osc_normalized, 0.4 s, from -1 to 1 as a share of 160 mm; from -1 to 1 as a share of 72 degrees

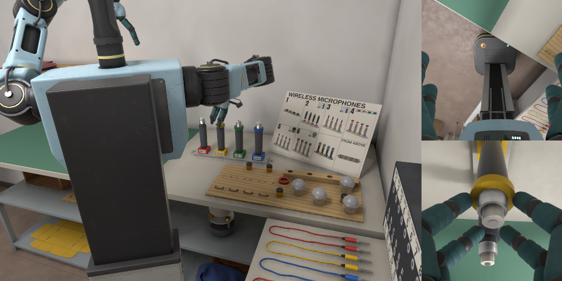R 595 -322 951, 13 27 -96, -90 43 0, 36, tips 18 -25 131, 19 27 131, -19 15 129, -19 -16 129. L 482 38 1338, 0 0 -100, 0 -100 0, 112, tips 19 66 131, 19 -66 131, -19 -66 131, -19 66 131. Base. Camera -713 -133 1441, 91 -11 -40, -14 -99 -6

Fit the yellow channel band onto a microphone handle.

[-0.002, 0.000, -0.003, 0.000, 0.000, 0.000, 0.23, 0.000, -0.075, 0.007, 0.000, 0.098, 0.014, 0.000, 0.029, -0.001, 0.000, -0.029, -0.001, 0.000, 0.000, 0.000, 0.000, 0.000, 0.000, -1.00, 0.000, 0.000, 0.000, 0.000, 0.000, 0.000, 0.000, 0.000, 0.000, 0.000, 0.000, 0.000, 0.000, 0.000, 0.000]
